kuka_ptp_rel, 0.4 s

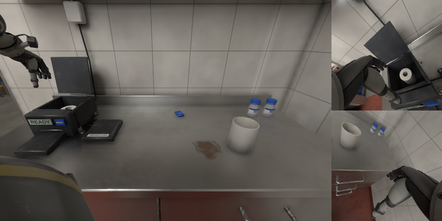R joints 126 41 -64 124 -106 106 -105, 603 -100 165, -7 0 -100, 100 0 -7, 81, tips 13 -10 103, 18 89 104, 3 90 105, -11 90 102, -24 88 86. L joints 96 132 -54 94 88 -68 31, 336 722 221, 4 7 -100, -50 -86 -8, 78, tips 13 6 105, 17 -85 105, 3 -85 105, -11 -85 103, -23 -84 88. Torso joints 126. Camera 302 65 343, 63 63 -45, 71 -71 0

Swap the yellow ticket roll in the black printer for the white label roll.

END
